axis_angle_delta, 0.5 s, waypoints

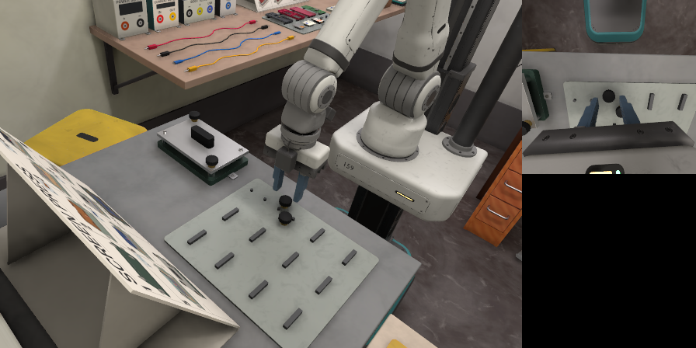R 448 -51 52, 0 0 -100, -7 100 0, 38. Camera 943 222 544, -63 -44 -63, -64 76 11

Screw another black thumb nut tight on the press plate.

position: -0.1 0.0 -2.6
